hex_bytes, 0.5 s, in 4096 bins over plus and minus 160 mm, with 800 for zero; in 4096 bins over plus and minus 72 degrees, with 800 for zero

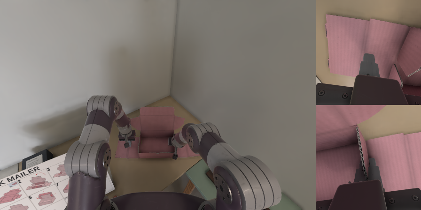R 112 802 469, -1 88 47, 100 0 1, 6. L -186 784 446, 0 100 -1, 100 0 1, 0. Base. Camera 822, 0 69 72, 100 0 0

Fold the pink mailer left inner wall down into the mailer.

8017FC800800800800FFF87437087F8208027F6FFF800800800
